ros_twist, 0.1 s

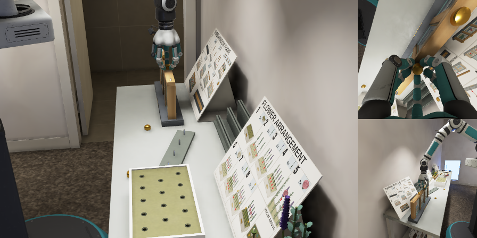R 613 38 202, 0 0 -100, 76 -65 0, 30, tips 0 -23 147, 21 -7 146, 14 19 147, -14 18 147, -22 -8 147. Base. Camera -77 -1439 784, 40 80 -45, 89 -45 -2

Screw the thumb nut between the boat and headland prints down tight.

twist: {linear: {x: -0.009, y: 0.003, z: -0.001}, angular: {x: 0.04, y: 0.01, z: 1.99}}
gripper: {position: 0.030}
thumb: {thumb_x: 0.000, thumb_y: 0.000, thumb_z: 0.000}
index: {index_x: 0.000, index_y: 0.000, index_z: 0.000}
middle: {middle_x: 0.000, middle_y: 0.000, middle_z: 0.000}
ring: {ring_x: 0.000, ring_y: 0.000, ring_z: 0.000}
little: {little_x: 0.000, little_y: 0.000, little_z: 0.000}
cmd_vel: {linear: {x: 0.000, y: 0.000}, angular: {z: 0.00}}
